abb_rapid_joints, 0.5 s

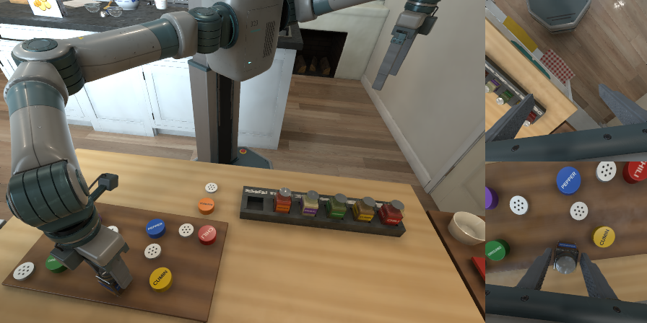R joints 82 94 -89 77 -88 83 -123, 386 -799 70, 0 0 -100, 96 29 0, 57. L joints 112 12 -89 85 -69 97 -105, 586 -17 318, 0 0 -100, 0 100 0, 128. Torso joints 612. Base. Camera 703 -799 593, -45 58 -68, 75 65 5
T_ROB_R: MoveAbsJ [82.1,94.2,-88.7,77.5,-87.9,83.4,-123.5], vmax, fine, tool0;
T_ROB_R: g_MoveTo 56.6;
T_ROB_L: MoveAbsJ [111.8,12.3,-89.1,85.5,-69.1,96.9,-105.4], vmax, fine, tool0;
T_ROB_L: g_MoveTo 128.0;
Set_torso [612.3];
Set_base [0.0,0.0,0.0];

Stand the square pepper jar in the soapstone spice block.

T_ROB_R: MoveAbsJ [81.9,94.2,-88.9,77.5,-87.7,83.0,-123.5], vmax, fine, tool0;
T_ROB_R: g_MoveTo 16.6;
